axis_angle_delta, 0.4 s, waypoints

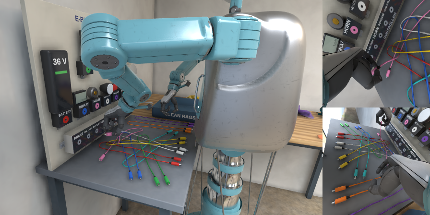R 302 -196 86, -30 7 -95, 67 73 -16, 12, tips 17 28 106, 18 66 108, 6 43 74. L 461 160 93, 8 30 -95, -97 25 0, 1, tips 16 -35 106, 19 -57 108, 6 -46 62. Base. Camera 92 738 429, 26 -92 -30, -96 -29 4

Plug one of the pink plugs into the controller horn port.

right position: 0.0 0.0 0.0; gripper: 1.3; thumb: 0.0 0.0 0.0; index: -0.1 0.0 0.0; middle: 0.0 0.1 0.1
left position: 0.9 -2.9 0.5; rotation: 0.02 -0.01 -1.00 18.2; gripper: 0.0; thumb: 0.2 -0.9 -0.4; index: 0.2 1.1 -0.7; middle: 0.0 0.1 0.1
base: 0.1 0.0 0.0
